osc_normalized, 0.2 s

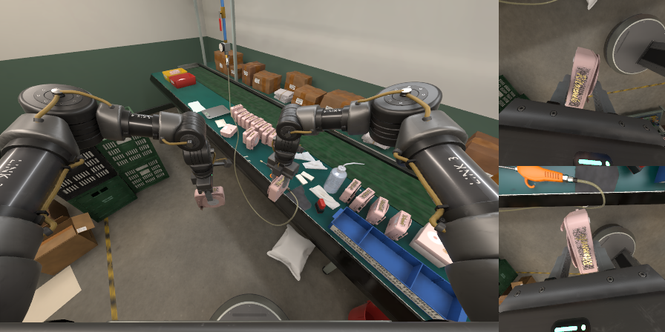R 565 -125 202, -1 0 -100, -65 -76 0, 41. L 508 153 205, 0 0 -100, -99 -15 0, 41. Base. Head 0 46. Camera 132 0 742, 70 0 -72, 0 -100 0

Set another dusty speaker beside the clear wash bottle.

[0.000, 0.000, 0.000, 0.000, 0.000, 0.000, 0.36, 0.000, 0.000, 0.000, 0.000, 0.000, 0.000, 0.36, 0.351, 0.005, 0.050, 0.000, 0.000]
